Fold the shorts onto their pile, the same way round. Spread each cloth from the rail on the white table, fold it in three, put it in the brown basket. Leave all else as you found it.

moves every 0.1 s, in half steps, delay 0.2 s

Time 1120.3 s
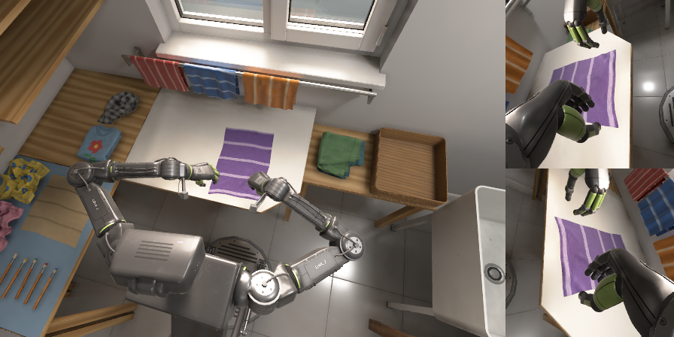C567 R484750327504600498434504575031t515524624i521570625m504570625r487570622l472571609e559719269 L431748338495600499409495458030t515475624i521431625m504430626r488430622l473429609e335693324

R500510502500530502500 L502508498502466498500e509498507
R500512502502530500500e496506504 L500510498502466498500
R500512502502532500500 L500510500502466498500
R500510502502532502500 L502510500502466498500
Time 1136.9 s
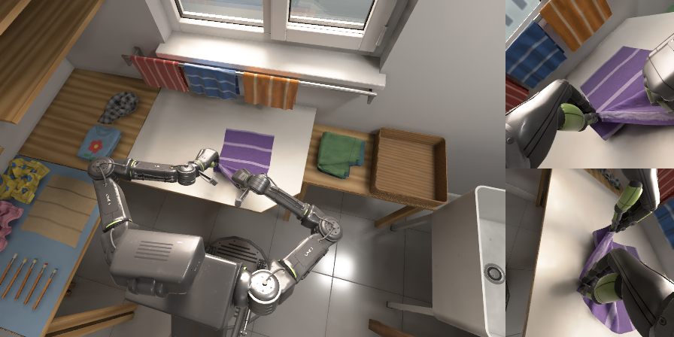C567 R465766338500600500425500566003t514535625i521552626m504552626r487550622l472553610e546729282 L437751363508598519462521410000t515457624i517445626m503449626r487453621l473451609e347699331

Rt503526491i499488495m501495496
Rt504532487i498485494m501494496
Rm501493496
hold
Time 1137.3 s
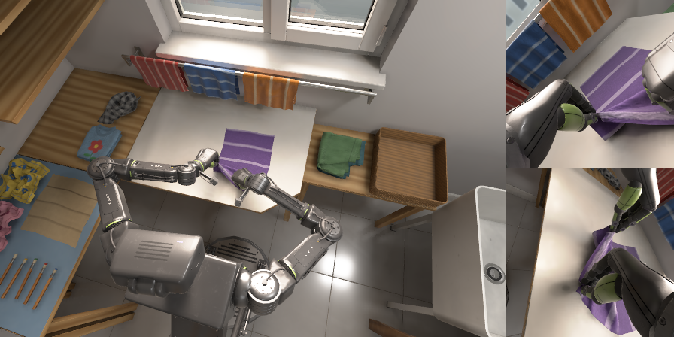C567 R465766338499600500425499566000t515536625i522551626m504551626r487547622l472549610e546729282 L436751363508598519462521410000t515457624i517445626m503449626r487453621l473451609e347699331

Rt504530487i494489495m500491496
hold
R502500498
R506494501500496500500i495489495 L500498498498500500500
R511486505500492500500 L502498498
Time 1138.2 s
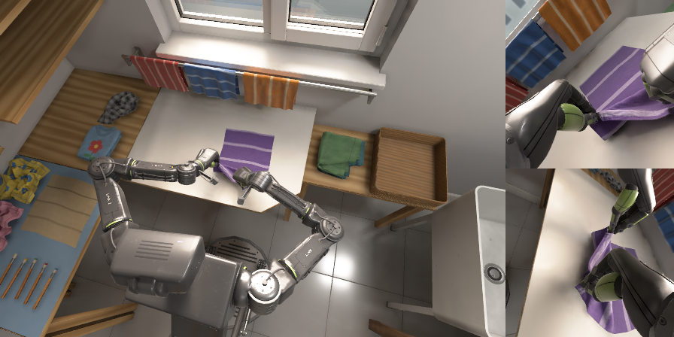C567 R467763339500600500421500561000t512544623i521543623m502553627r487547622l472549610e547726283 L437752363507598517462519409000t515457624i517445626m503449626r487453621l473451609e347699332

R518468518496484502500 L502498498496500502500
R516470523492484503500 L502498500494500503500
R517468527492484503500 L500498502494500503500
R517470527492482503500 L500498502494500503500
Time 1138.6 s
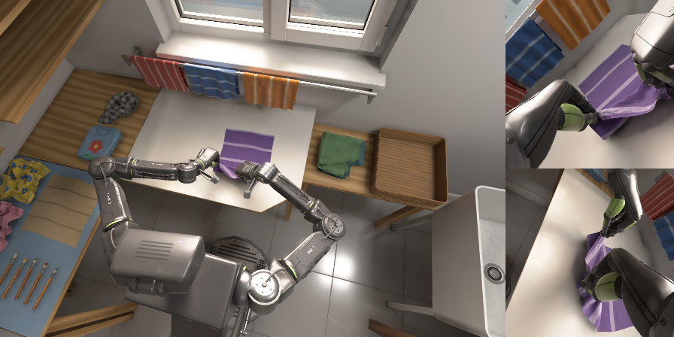C567 R470757343499600498415500552000t512545623i521543623m502553627r487547622l472549610e547722286 L437751363506599515462516409000t515457624i517445626m503449626r487453621l473451609e348698332

R517470527492482505500 Le504488502
R515476529492484505500 L500498502496500502500
R513482531492484503500 L500498502494500503500
R511490531490484503500 L502500504492500503500
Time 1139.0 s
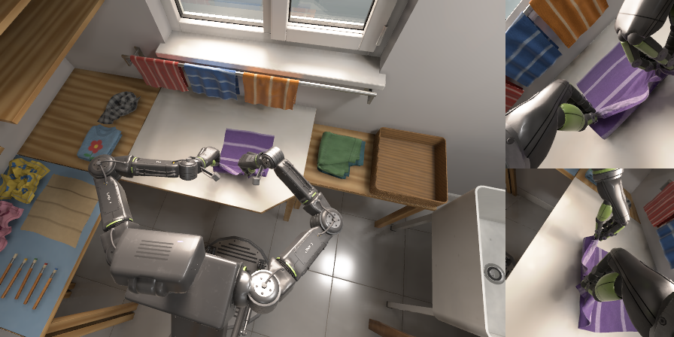C567 R474751350497600491408501540000t512545623i521543623m502553627r487547622l472549610e543719291 L437751364504599511462512408000t515457624i517445626m503449626r487453621l473451609e349696332

R507494533488486503500 L503500506488500505500
R507500535486488503500 L501500510485500507500
R505506536484490503500 L502502516483500508500
R505508534484492503500 L504504518485500507500
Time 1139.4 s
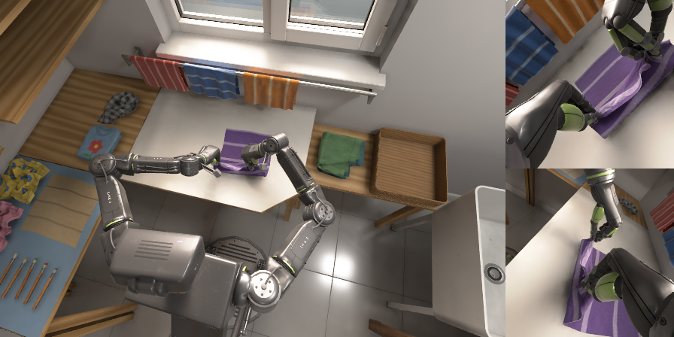C567 R476749356496599484405501531000t512545623i521543623m502553627r487547622l472549610e537717296 L437752365502600505461505408000t515457624i517445626m503449626r487453621l473451609e350696333

R505510532484492503500 L502506518486500505500
R505510528488492503500 L502504516486500505500
R504508520492494503500 L503504512490500505500
R503504510496498500500 L503500508496500502500
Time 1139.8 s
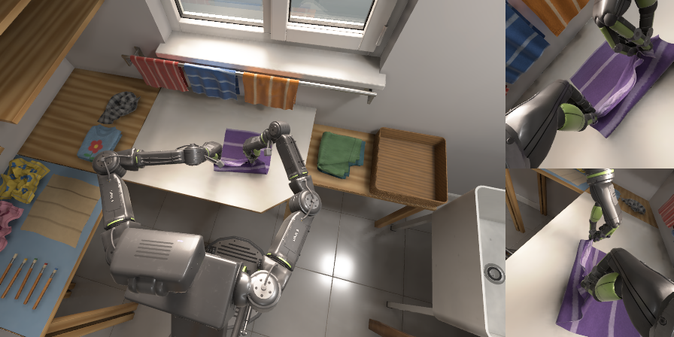C567 R477751365493595470403501523000t512545623i521543623m502553627r487547622l472549610e522713306 L438753369496599491462490408000t515457624i517445626m503449626r487453621l473451609e355695335

hold
L500498496500500500500
R502498498500500500500 L500498496
hold
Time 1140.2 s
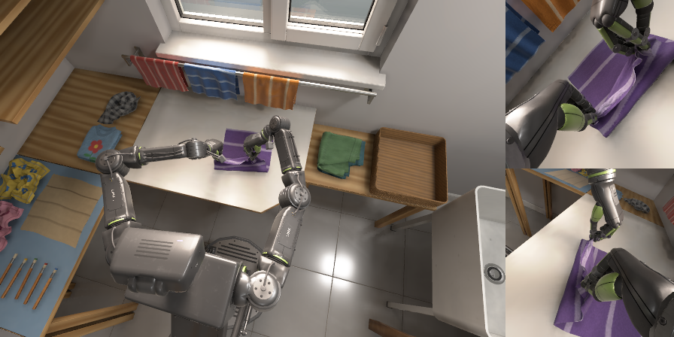C567 R478752367493594467402500521000t512545623i521543623m502553627r487547622l472549610e518712308 L438754370495599487462486409000t515457624i517445626m503449626r487453621l473451609e356695335

hold
hold
hold
hold
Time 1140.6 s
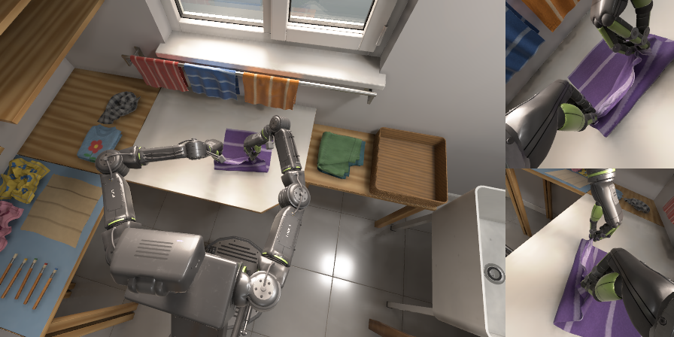C567 R478752367493594467402500521000t512545623i521543623m502553627r487547622l472549610e517712308 L438754370495599487462486409000t515457624i517445626m503449626r487453621l473451609e356695335

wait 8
R501492490504500500500 L499494490502500500500
R500486478510498499500 L498490482506500497500
R497482466514498497500 L497486472510500495500
R496482460518500496500e561512466 L495484464512500495500
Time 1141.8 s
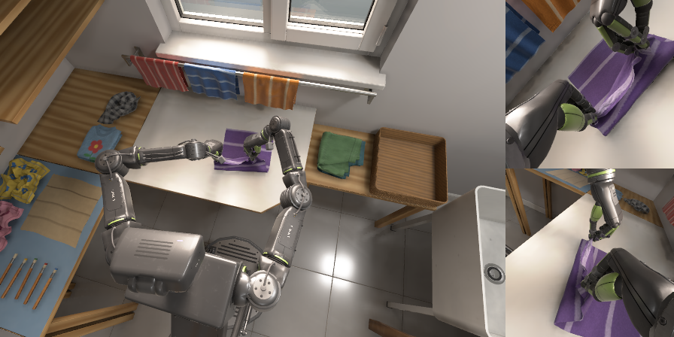C567 R478751365494595470402500520000t512545623i521543623m502553627r487547622l472549610e522713306 L438753369496599489462488408000t515457624i517445626m503449626r487453621l473451609e355694335

R496484454522500498500e566510460 L492486459514500495500
R493490448522500498500i498492496 L494490456512500495500
R493496446518500498500 L494498458508500497500e489498495
R493502448512500499500 L494504460e492498497
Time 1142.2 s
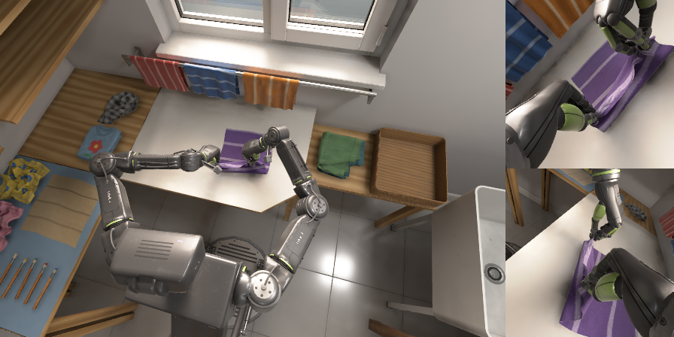C567 R477749356497599485402500520000t512545623i521543623m502553627r487547622l472549610e536716298 L436751361500600499461499408000t515457624i517445626m503449626r487453621l473451609e350694333

R491510451510500499500i497494497m502489494 L494508460e496502498
R491516449510500497500 L492512459498500500500
R491516451510500497500 L494514462
R491522451510500499500 L494518462
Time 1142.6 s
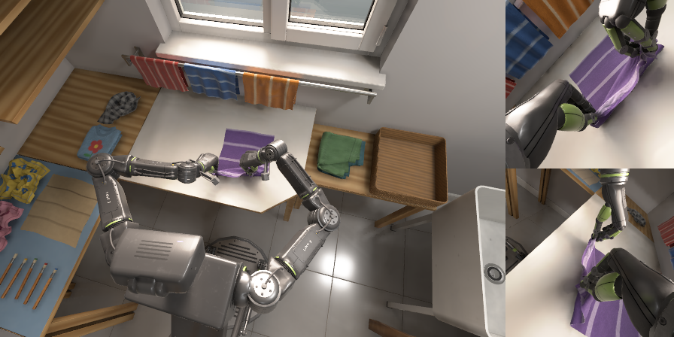C567 R475751346499600494402500520000t513545623i523541622m502553627r487547622l472549610e544719289 L435752352500600500462500408000t515457624i517445626m503450626r487453621l473451609e349695332

R492522453 L495516464
R494524454504498500500 L495518466
R494528456 L493522469
R494530458500500500500 L495524468
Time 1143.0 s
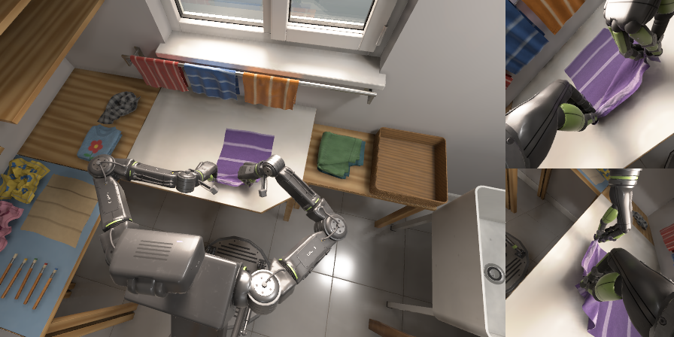C567 R473756335500600500402500520000t513546622i523541622m502553627r487547622l472549610e549722282 L434757345500600500462500408000t515457624i517445626m503450626r487453621l473451609e348698332

R495532466 L496524476
R496532476 L496524482e506510501
R497524488 L499520488
R497518494 L499514492
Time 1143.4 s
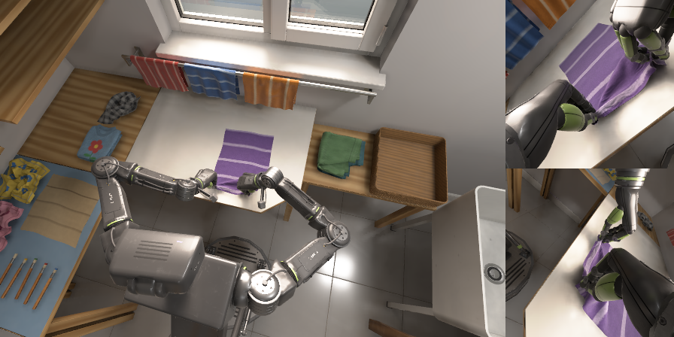C567 R472763328500600500402500520000t513546622i523541622m502553627r487547622l472549610e551726278 L433763340500600500462500408000t515457624i517445626m503450626r487453621l473451609e349701332

R500508496 L500506496
hold
R500500498 L500500498
hold
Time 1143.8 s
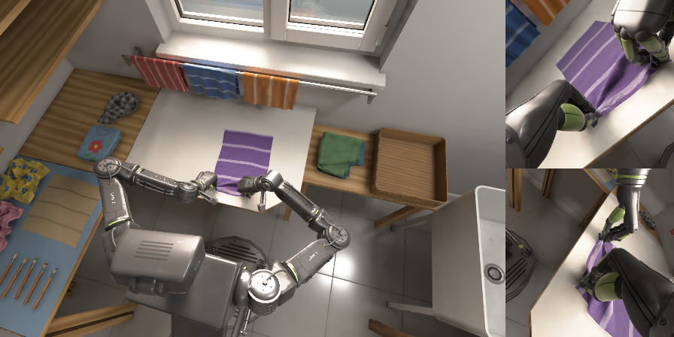C567 R472766328500600500402500520000t513546622i523541622m502553627r487547622l472549610e551728277 L433765339500600500462500408000t515457624i517445626m503450626r487453621l473451609e349702332

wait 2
Rt505517493i497498499m502492496r500503500l499503500 L498500496t502478490i503516494m502506497r500498501l499498501
R504498498t503498499i498512503m501506498r499515502l497512502 L497498494t501494496i503505497m501496498r499490501l497491501
R506498497t502476502i500527504m501516499r499525501l498525501 L497498492t499512500i503490500m501486500r499483501l499483501
R506498497t502468502i500533502m501520499r500525500l500526500 L497498492t498519500i501486499m500481501r500482500l500482500
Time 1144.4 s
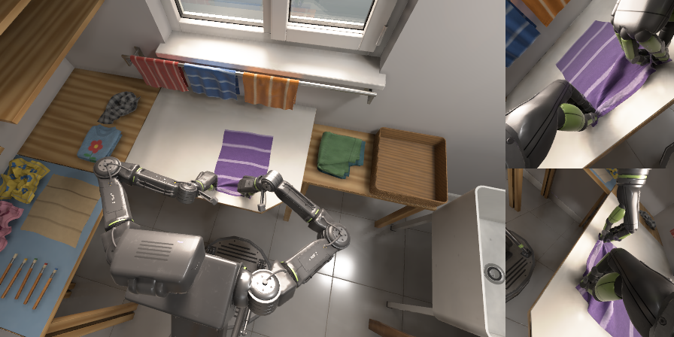C567 R472766328500600500402500520000t513546622i522543623m503554627r487549622l472550610e551728277 L433765339500600500461500408000t517457624i520445627m504450626r487452622l472450609e349703332

R506498497t504469502i502529500m501517499r501515499l502518499 L497498494t498521501i501485499m500484501r501488499l501489499
R508498497t501485500i499516498m501512499r501510499l501510499 L497498494t500512500i500492499r501493499l501493499
R508498495t500496500i499506499l502505499 L497498492t500503500i500498500m500498500
R506498495m500503500 L497498492r500498500l501497500
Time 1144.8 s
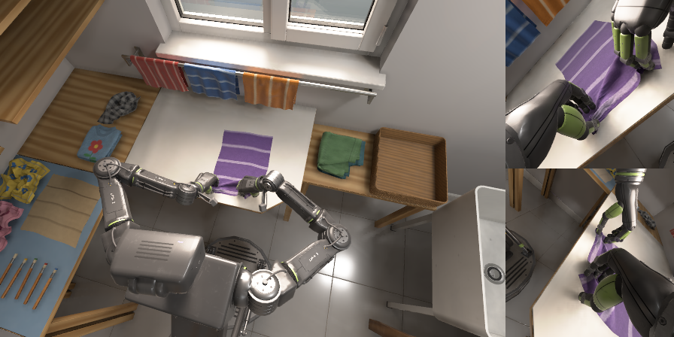C567 R473766327500600500402500520045t515516624i522576626m504575625r487575622l471578610e552727276 L432765338500600500461500408029t515475624i521431625m504431626r487433622l472432609e349703332

R506498497l501502499 L497500492
R506498497 L497500494
R506498497 L497500494
R506500497 L498500496
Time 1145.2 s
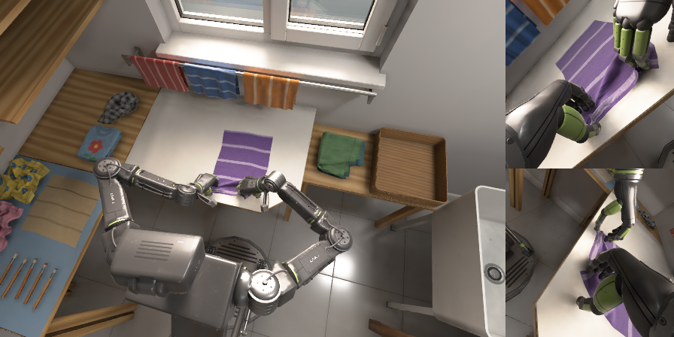C567 R475766327500600500402500520050t515514624i521579625m504579625r487580622l472582609e553727275 L432765336500600500461500408030t515476624i521431625m504431626r488430621l473428609e348703332

R506500497 L500502498
R506500497
R506502497 L500502500
R506502497
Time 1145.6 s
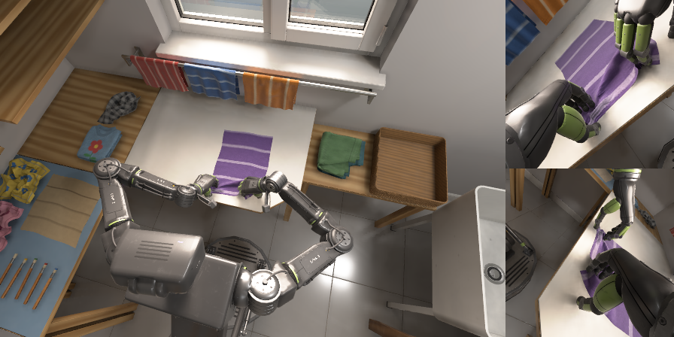C567 R476766327500600500402500520050t515514624i521579625m504579625r487580622l472582609e554727274 L432766336500600500461500408030t515476624i521431625m504431626r488430621l473428609e348704332

R506500497 Lm500499500
R506502497 L500502498
R506502497t500499500
hold
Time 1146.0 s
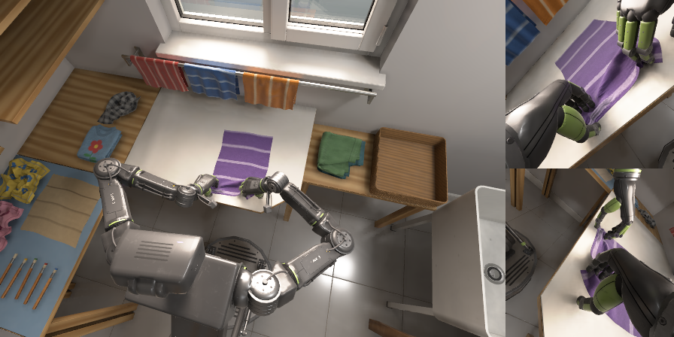C567 R478767326500600500402500520049t515515624i521579625m504579625r487580622l472582609e554727273 L432766336500600500461500408029t515476624i521431625m504431625r488430621l473428609e348704332

Lm500499500
hold
Rt500497500 Lm500498500
R504502498 Li499499500
R514500497i499500501
R520500494
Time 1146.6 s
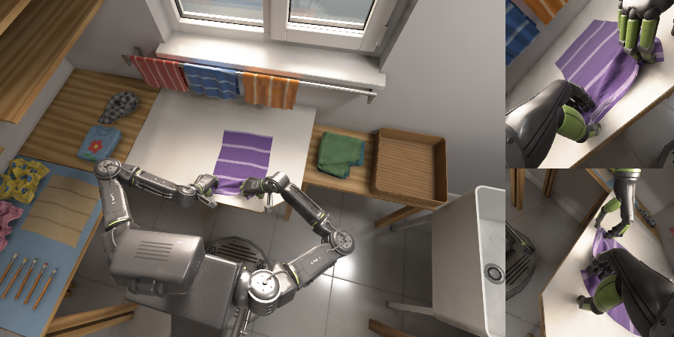C567 R478767326500600500402500520049t515515624i521579625m504579625r487580622l472582609e554727272 L432766336500600500462500408030t515476624i521431625m504430625r488430621l473428609e348704332

R522500494t501498501 Lm500500501
R520502494t501500500 L498500498
R520502494t500501500
R522502494 Li501499501
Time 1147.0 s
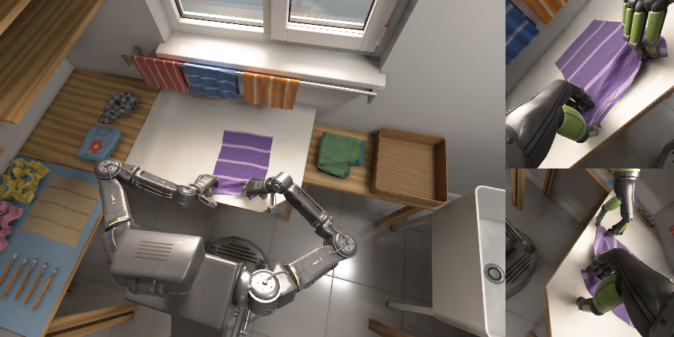C567 R482767326499600500402499520053t515513625i521580626m504580625r487580622l472582609e556726269 L432766336500600500461500408030t515476624i520431625m504430625r488430621l473428609e348704332

R522500494i500499499m500499500 Lm499500501
R522500494
R522502494i501499499m500496500
R516500495m500497500
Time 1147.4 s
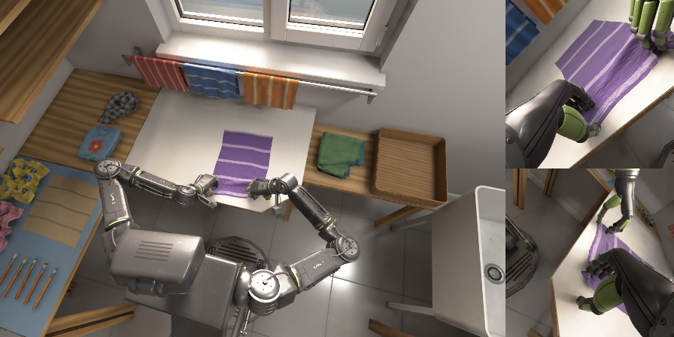C567 R486767325499600500402499520052t515514624i520579626m504582626r487580622l472582609e558726267 L432766336500600500461500408030t515476624i521430626m504430626r488430621l473428609e348704332

R508500497
Ri500501500m500497500 Li500500499
Lm500500499
hold
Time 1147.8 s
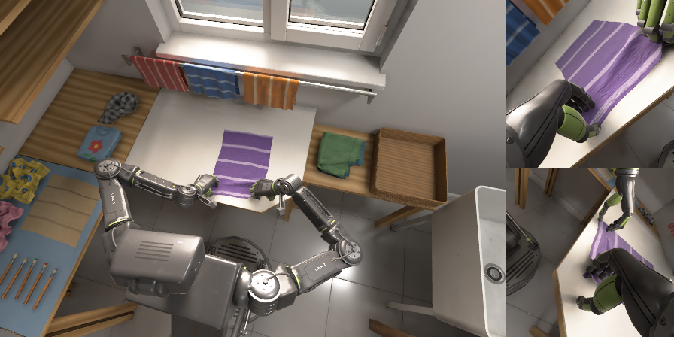C567 R489767324499600500402499520050t515515624i521579625m504580626r487580622l472582609e559725265 L432766336500600500461500408030t515476624i521430625m504431626r488430621l473428609e348704332

hold
R500490498502502498500 L498492498
R500480498502506498500 L498482500i500501500
R498466498500510500500m500500499 L500472502
R498460498500512500500m500501500 L500466502
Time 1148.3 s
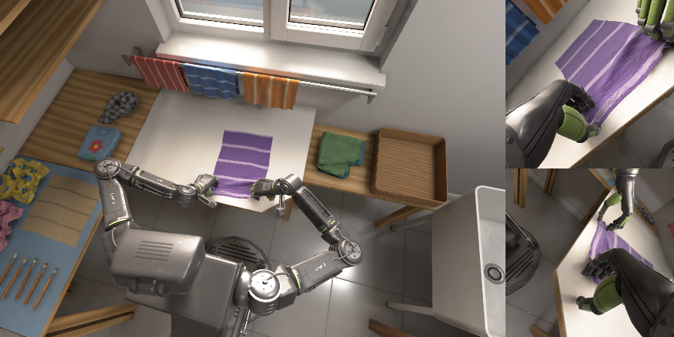C567 R489765324500600500402500522049t515514624i521579625m504578626r487580622l472582609e560724264 L432764336500600500461500408030t515476624i521430625m504431625r488430621l473428609e348703332

R498464500500518500500m500502500 L499468506
R498472504500524500500 L499474508
R499476508500528500500 L501476512
R497476512500530500500 L503478514500502500500
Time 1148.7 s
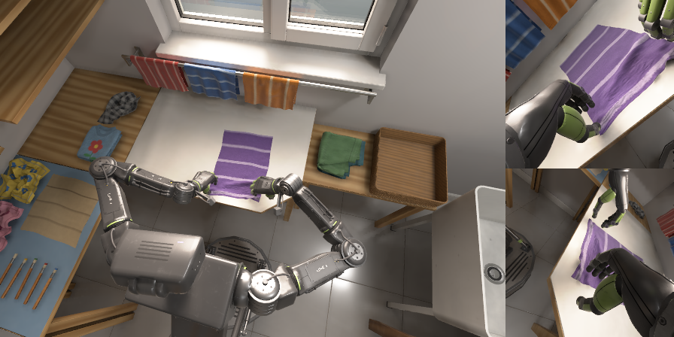C567 R489758325500600500406500535050t515514624i521579625m504579625r487580622l472582609e561721264 L431758338500600500462500408030t515476624i521431625m504431625r488430621l473428609e347699332

R497478514500530500500 L501480514
R498480518500528500500 L501482514
R496484520500528500500 L502484516
R496486520502528500500 L502486516
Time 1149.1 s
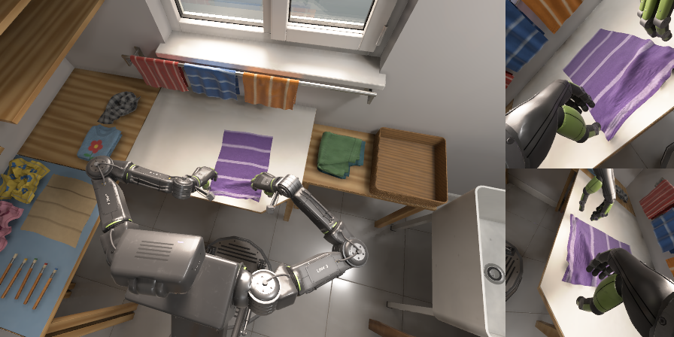C567 R489753328501600500417501555050t515514624i521579625m504579625r487580622l472582609e561720265 L432754341500600500461500408030t515476624i521431625m504431625r488430621l473428609e347697331

R498488520502528500500 L502488516
R498490520500530500500 L502490516500502500500e496488498
R496492520500530500500e495496515 L501492514
R496494518500528500500 L501494514
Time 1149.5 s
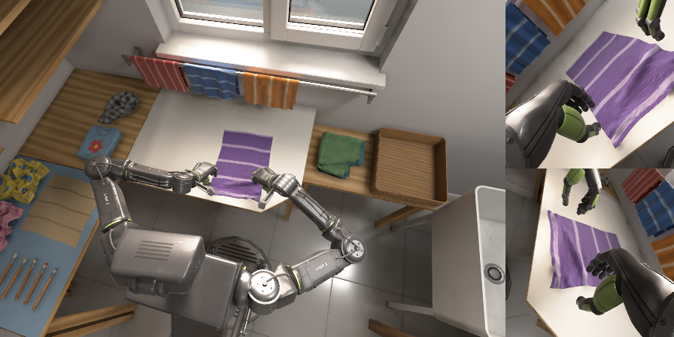C567 R489751333501600500431500572050t515514624i521579625m504579625r487580622l472582609e560720268 L433752345500600499460499408030t515476624i521431625m504431625r488430621l473428609e346695331

R498496516500528500500 L501496514
R497500514500530500500 L501500512
R495498515502530500500 L503498512
R495498515502528500500 L503498510
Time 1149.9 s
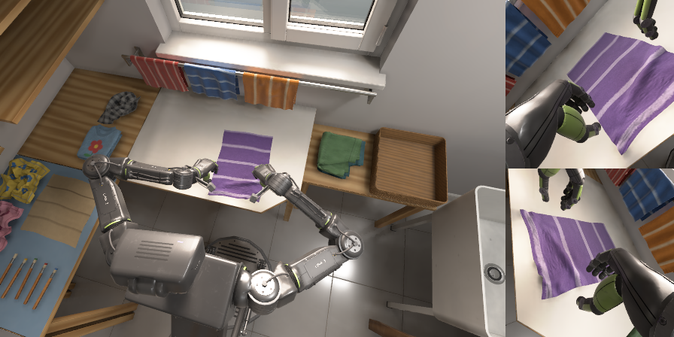C567 R488751337501600500447500585050t515514624i521579625m504579625r487580622l472582609e559719270 L433751348500600499460499408030t515476624i521431625m504431625r488430621l473428609e346694331

R495498515500528500500 L503498510
R497498514500530500500 L503498512
R497498514500530500500 L503500512
R497498512500528500500 L503500510
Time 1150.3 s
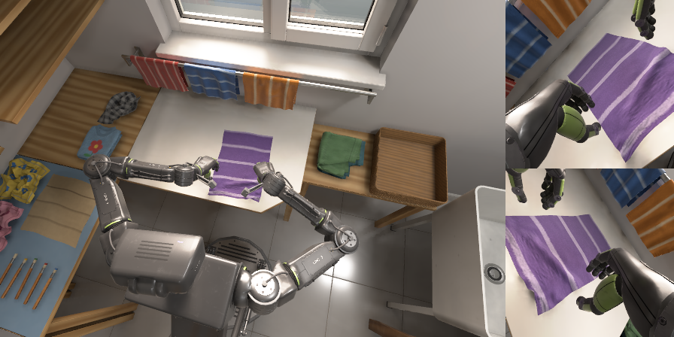C567 R487751341501600500470500595050t515514624i521579625m504579625r487580622l472582609e555721275 L434751351500600499460499408030t515476624i521431625m504431625r488430621l473428609e347694331

R495498513500526500500 L501498508
R495498511500524500500 L501496508
R497498508500518500500 L503498506
R498498504500512500500 L502498504
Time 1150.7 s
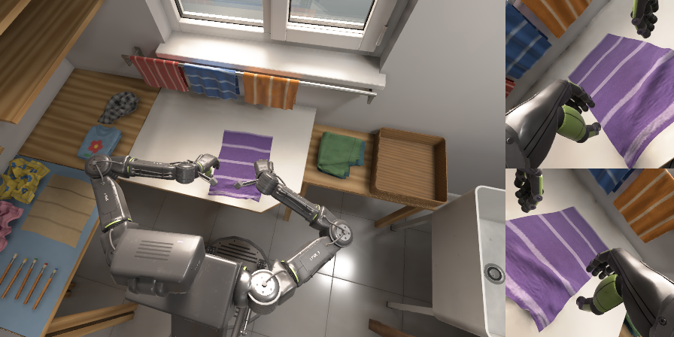C567 R487751344500600500490500600050t515514624i521579625m504579625r487580622l472582609e551722280 L434751353500600499460499408030t515476624i521431625m504431625r488430621l473428609e347694332

R500498502500508500500
hold
hold
R498502498t500497500i500503500m500503500r500503500l500503500 L500502498t500506500i500494500m500495500r500494500l500495500
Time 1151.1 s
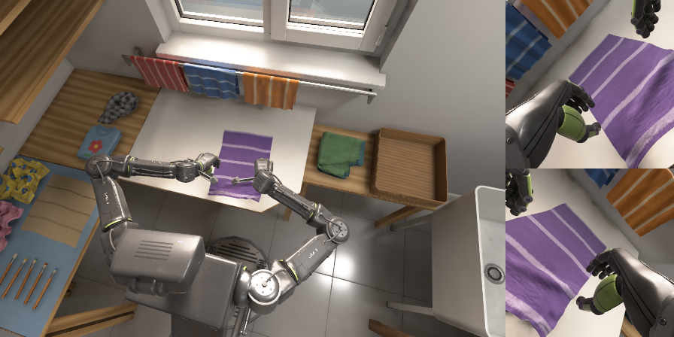C567 R487751345500600500497500600050t515514624i521579625m504579625r487580622l472582609e550722282 L435751354500600499460499408030t515476624i521431625m504431625r488430621l473428609e348694332

R496508500 L500506500t500513500i500487500m500487500r500487500l500488500
R496512500 L500510500502498500500
R496516502500502500500 L500514500l500492500
R496520502 L502516500500498500500
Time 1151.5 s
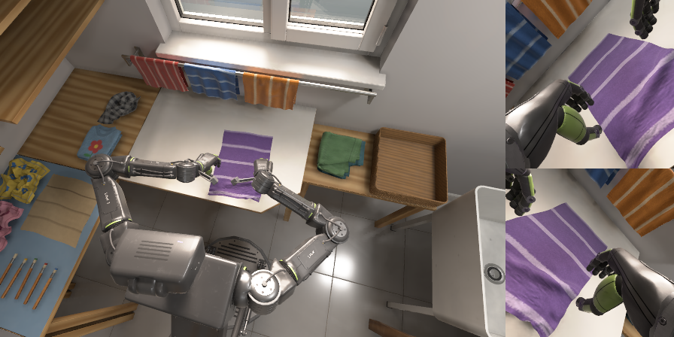C567 R486753346500600500496500600055t515512624i521582625m504582625r487582622l472585609e550723282 L435753354500600500460500408050t515486624i521420625m504420625r487420622l473418609e348695332

R496524500500502500500 L502518500500498500500l500499500
R496524500 L500520498502498500500
R498522500502502500500 L500520498502498500500
R500522500 L500520498500498500500
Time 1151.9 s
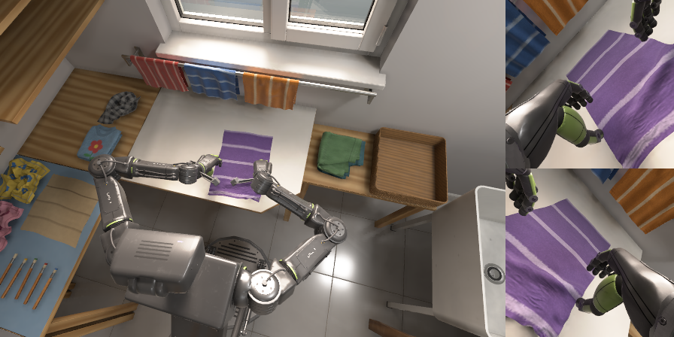C567 R485758346500600500498500600056t515511624i521582625m504582625r487582622l472585609e548726281 L435757355500600500462500408055t515489624i521418625m504418625r487418621l473415609e349698332

R500522498 L500522498
R500522498 L500520498
R500520498e500502498 L500518498
R500514498 L500512500
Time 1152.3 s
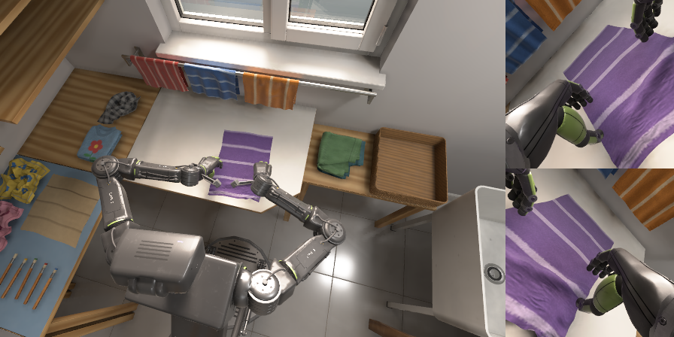C567 R485763347500600501499499600056t515511624i521582625m504582625r487582622l472585609e548729280 L435762355500600500463500407056t515489624i521418625m504418625r487418621l473415609e349701333

R500508500 L500508500
L500504498
R500500498
hold
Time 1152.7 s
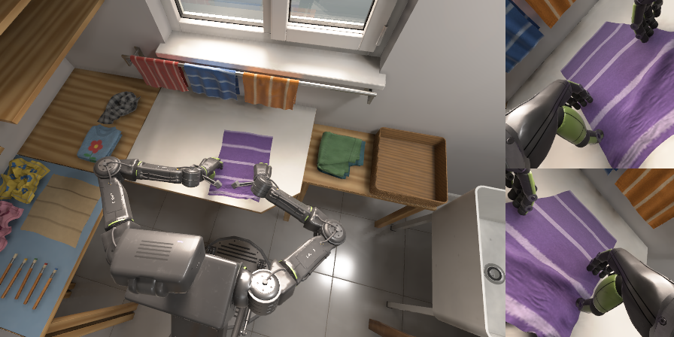C567 R485766347500600501499499600056t515511624i521582625m504582625r487582622l472585609e548729280 L435765355500600500463500407056t515489624i521418625m504418625r487418621l473415609e350702333

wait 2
R500500498 L500502498
R500504498 L500504498
R500508498 L500506498
R500508498 L500506498
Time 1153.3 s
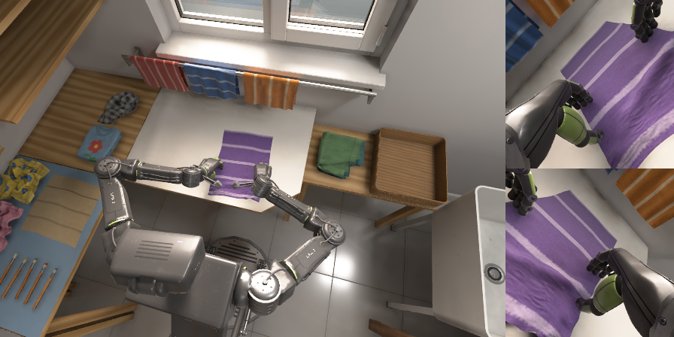C567 R485766347500600501499499600056t515511624i521582625m504582625r487582622l472585609e548729280 L435765355500600500463500407056t515489624i521418625m504418625r487418621l473415609e350703333

R500508498 L500508498
R500510498 L500510498
Lm501500501
R500508498
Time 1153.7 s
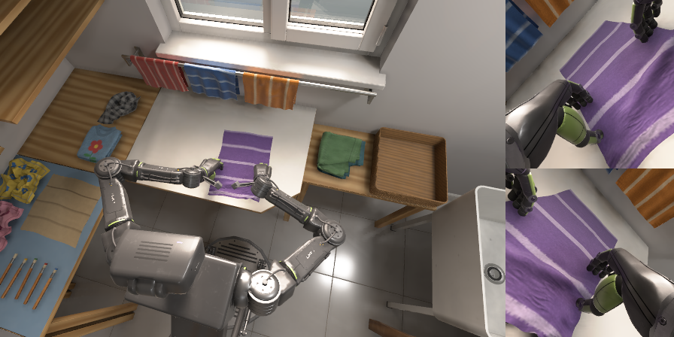C567 R485767347500600501499499600056t515511624i521582625m504582625r487582622l472585609e548730280 L435766355500600501463500407056t514489624i521418625m504418625r487418621l473415609e350703333

L498508498
Li500499500
Lt501499500m500499501
hold
Rt501506500i500495500m500495500r500495500l500494500 Lt501494501i500505501m500504501r500505500l500504500
Lt501494500m500505500
Ri500495500m500495500r500495500l500494500 Li500505500r500505500l500504500
Rt500505500i500495500m500495500r500494500l500494500 Li500505500m500505500r500505500l500504500
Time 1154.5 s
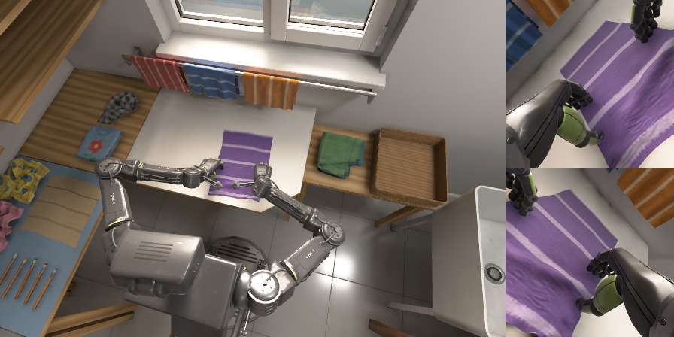C567 R485767347500600500499500600053t515512624i521580625m504580625r487580622l472582609e548730280 L435766355500600501463501407054t514489625i521420626m504420625r488420621l473417609e350703333

Rt500505500m500495500r500494500l500494500 L498508498t500496500i500506500m500505500r500505500l500504500
Ri500496500m500495500r500494500l500494500 Lt500496500r500505500l500504500
Rt501500500i500496500m500495500r500494500l500494500 Lt500495500i500506500m500505500r500505500l500504500
Ri500496500m500495500r500494500l501494500 L498508498i500506500m500505500r500505500l500504500
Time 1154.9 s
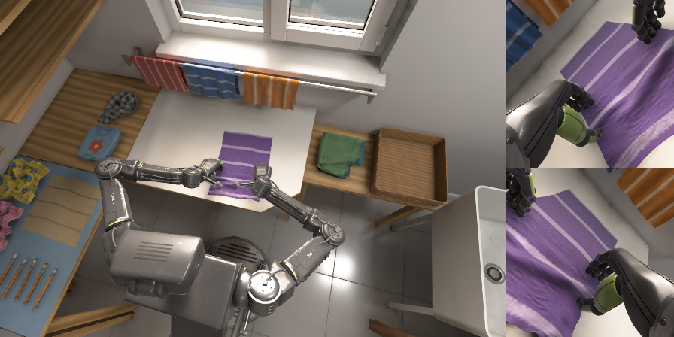C567 R485767347500600500499500600046t515514624i521574625m504575625r487574622l472575609e548730280 L435766355500600501463501407045t515485624i521424626m504425625r488425622l473422609e350704333

Ri500496500m500495500r500494500l501495500 Lt500495500i500506500m500505500r500505500l500504500
Ri500496500m500495500r500494500l500495500 Lt501495500i500506500m500505500r500505500l500504500
Rm500495500r500494500l500495500 Li500507499m500505500r500505500l500504500
Ri500497500m500495500r500494499l500495500 Lt501495500i500507499m500505500r500505500l500505500
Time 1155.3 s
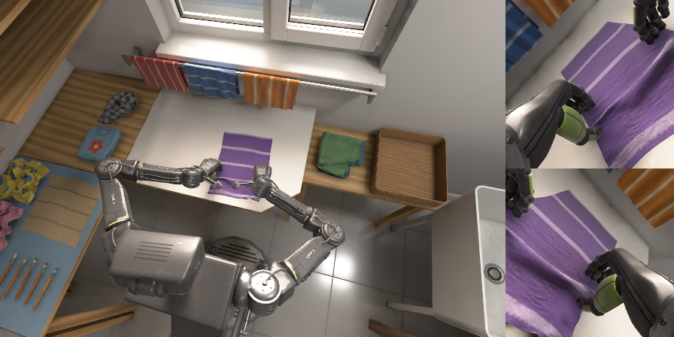C567 R485767347500600500499500600040t515513624i521569625m504568625r487566622l473567609e548730280 L435766355500600501463501407035t514481624i521430626m504432625r488432621l473427609e350704333

Ri500497500m500495500r500494499l500495500 Lt500495500i500506500m500505500r500505500l500505500
Ri500496500m500495500r500494500l500495500 Li500504500m500505500r500505500l500505500
Rm500495500r500495500l500495500 Lt501495500i500504500m500505500r500505500l500505500
Ri500496500m500495500r500495500l500495500 Lt501495500i500505500m500505500r500505500l500505500
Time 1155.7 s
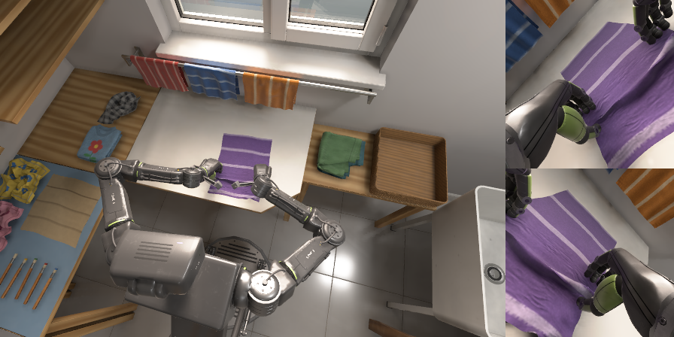C567 R485767347500600501499499600035t515514624i521565625m504562625r487558621l472561609e548730280 L435766355500600501463501407024t514477624i521437625m504438625r488439622l473433609e350703333

Ri500496500m500495500r500494500l500495500 Lt501494500i500505500m500505500r500505500l500505500
Rm500495500l500495500 Lt501494500i500505500m500505500r500505500l500506500
Ri500496500m500496500r500495500l500495500 Lt500494500i500506500m500505500r500505500l500506500
Ri500496500m500496500l500495500 Lt500494500i500506500m500505500r500505500l500506500
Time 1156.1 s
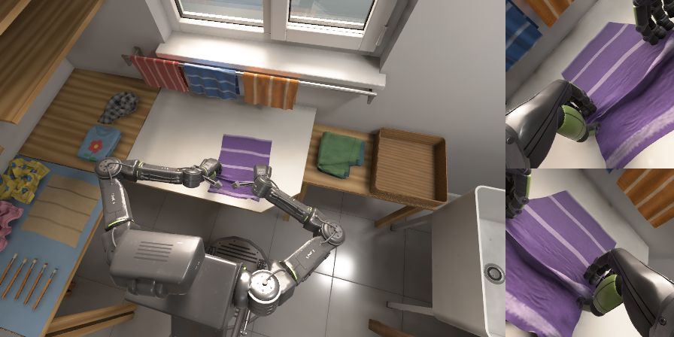C567 R485767347500600501499499600030t515514624i521560625m504556625r487551622l472555609e548730280 L435766355500600501463501407014t515472624i521442626m504444625r488445622l473439609e350703333

Ri500496500m500496500 Lt500494500i500506500m500505500r500505500l500506500
R502508498i500496500m500496500 Lt500494500i499506499m500505500r500505500l500506500
Ri500496500m500496500 Lt500493500i499506499m500505500l500505500
Ri500496500m500496500r500499500 L498508498t501492498m500502499
